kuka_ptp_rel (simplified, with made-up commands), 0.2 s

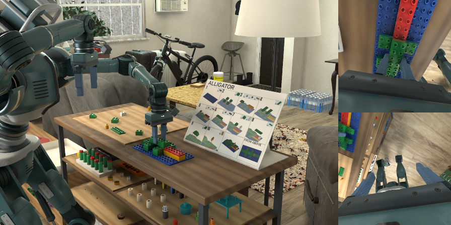R joints 124 39 -89 115 -56 98 -101, 330 -120 328, 0 0 -100, 0 -100 0, 110. L joints 88 34 -102 86 -90 77 12, 510 166 54, 0 0 -100, -65 -76 0, 30. Torso joints 384. Base. Camera 825 -1292 590, -18 95 -27, 98 18 -1

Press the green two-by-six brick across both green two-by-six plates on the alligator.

R: PTP_REL {A1 -0.05, A2 -0.06, A3 -0.03, A4 -0.15, A5 -0.03, A6 0.03, A7 -0.10}
L: PTP_REL {A1 -0.64, A2 -0.25, A3 -0.18, A4 -0.53, A5 -0.34, A6 -0.55, A7 -0.17}
L: GRIP(0.0)
